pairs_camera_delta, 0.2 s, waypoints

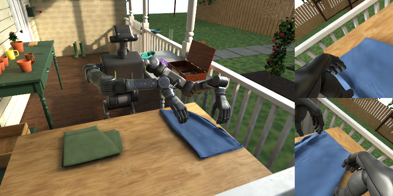R 191 111 1093, 16 83 53, 59 35 -72, 55, tips 15 12 124, 21 82 126, 4 82 126, -13 82 121, -28 84 109. L 402 121 1118, -17 89 42, -18 -45 88, 54, tips 15 -12 124, 21 -81 126, 4 -82 125, -13 -82 122, -28 -84 109. Base. Camera 756, 0 -87 -50

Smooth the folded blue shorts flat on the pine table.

R: position x=+17 y=+30 z=+3 rotation rx=+1.0 ry=+5.5 rz=+1.5 grip=+1 thumb thumb_x=+0 thumb_y=+0 thumb_z=+0 index index_x=+0 index_y=+1 index_z=+0 middle middle_x=+0 middle_y=-1 middle_z=+0 ring ring_x=+0 ring_y=+0 ring_z=+0 little little_x=+0 little_y=-1 little_z=+0 | L: position x=-4 y=+14 z=+14 rotation rx=+0.0 ry=-0.2 rz=+0.3 grip=+1 thumb thumb_x=+0 thumb_y=+0 thumb_z=+0 index index_x=+0 index_y=-1 index_z=+0 middle middle_x=+0 middle_y=+0 middle_z=+0 ring ring_x=+0 ring_y=-1 ring_z=+0 little little_x=+0 little_y=+0 little_z=+0 | base forward=+0 left=+0 turn_left=+0.0
